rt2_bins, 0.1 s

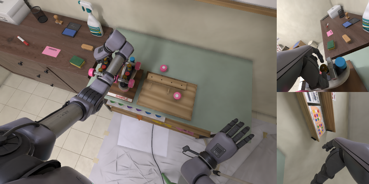R 444 -255 299, 75 -49 -44, 58 16 80, 96, tips 15 -12 123, 26 105 124, 5 106 125, -16 106 122, -40 102 103. L 504 473 158, 0 0 -100, 50 -87 0, 16, tips 15 -24 108, 23 -68 109, 5 -43 74, -11 -40 66, -27 -37 59. Base. Head 33 69. Camera 207 30 869, 30 20 -93, 54 -84 0

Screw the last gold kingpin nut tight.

0 128 128 128 128 128 128 0 128 128 128 128 128 128 128 128 128 128 128 128 128 128 128 128 128 128 128 128 128 218 129 126 128 128 131 128 128 128 128 128 128 128 128 128 128 128 128 128 128 128
